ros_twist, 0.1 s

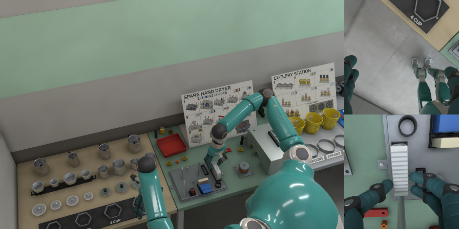R 425 -111 937, 1 1 -100, 57 82 2, 25, tips 0 -22 146, 12 20 146, -12 21 147. L 485 328 1085, 0 0 -100, 0 -100 0, 126, tips 0 75 145, 12 -74 147, -12 -74 147. Base. Camera -95 947 2346, 44 -59 -68, -81 -59 -1

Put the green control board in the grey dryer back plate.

right_twist: {linear: {x: -0.024, y: -0.073, z: 0.121}, angular: {x: -0.03, y: 0.08, z: -0.26}}
right_gripper: {position: 0.025}
right_thumb: {thumb_x: 0.000, thumb_y: 0.000, thumb_z: 0.000}
right_index: {index_x: 0.000, index_y: 0.000, index_z: 0.000}
right_middle: {middle_x: 0.000, middle_y: 0.000, middle_z: 0.000}
left_twist: {linear: {x: 0.000, y: 0.000, z: 0.000}, angular: {x: 0.00, y: 0.00, z: 0.00}}
left_gripper: {position: 0.126}
left_thumb: {thumb_x: 0.000, thumb_y: 0.000, thumb_z: 0.000}
left_index: {index_x: 0.000, index_y: 0.000, index_z: 0.000}
left_middle: {middle_x: 0.000, middle_y: 0.000, middle_z: 0.000}
cmd_vel: {linear: {x: 0.000, y: 0.000}, angular: {z: 0.00}}
